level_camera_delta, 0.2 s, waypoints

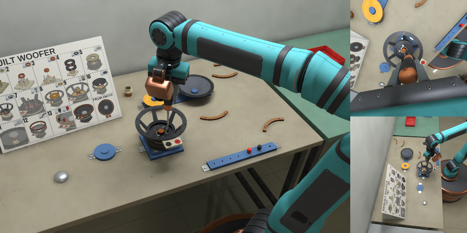R -2 680 865, 0 100 2, 95 1 -30, 33. Camera 901, 2 66 75, 100 -3 0

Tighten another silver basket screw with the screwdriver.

R500505500500495500490
